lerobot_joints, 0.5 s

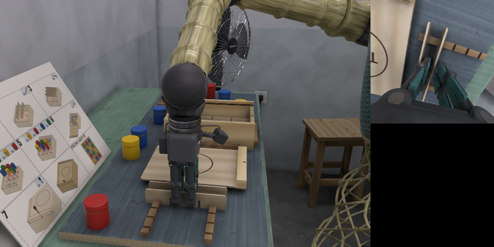R joints 106 2 63 80 -69 -68 -91, 761 205 54, 1 -1 -100, 32 95 0, 20. Torso joints 596. Base. Camera 857 827 469, -14 -91 -38, -99 16 -1
{"j1.pos": 106.1, "j2.pos": 1.9, "j3.pos": 63.2, "j4.pos": 80.2, "j5.pos": -68.7, "j6.pos": -68.4, "j7.pos": -91.1, "grip.pos": 18, "t1.pos": 595.9, "forward.pos": 0.0, "left.pos": 0.0, "turn_left.pos": 0.0}

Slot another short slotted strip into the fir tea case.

{"j1.pos": 106.0, "j2.pos": 1.8, "j3.pos": 63.2, "j4.pos": 80.1, "j5.pos": -68.6, "j6.pos": -68.4, "j7.pos": -91.2, "grip.pos": 0, "t1.pos": 595.9, "forward.pos": 0.0, "left.pos": 0.0, "turn_left.pos": 0.0}
